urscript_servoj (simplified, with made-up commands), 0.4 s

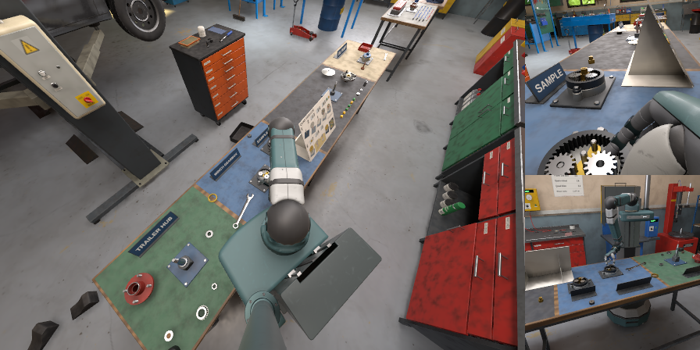R joints 38 86 119 -82 58, 413 -229 914, 71 9 -70, 16 -99 3, 16, tips 15 24 124, 15 65 125, 7 45 63. Torso joints 914. Base. Camera -6 132 1850, 41 -31 -86, -61 -79 0
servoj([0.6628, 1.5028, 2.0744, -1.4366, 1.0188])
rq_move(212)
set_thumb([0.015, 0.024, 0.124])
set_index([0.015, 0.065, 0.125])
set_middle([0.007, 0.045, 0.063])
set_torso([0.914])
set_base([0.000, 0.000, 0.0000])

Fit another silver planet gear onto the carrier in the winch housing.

servoj([0.6635, 1.5098, 2.0663, -1.4351, 1.0185])
rq_move(252)
set_thumb([0.016, 0.039, 0.120])
set_index([0.017, 0.049, 0.120])
set_base([0.000, 0.000, 0.0004])
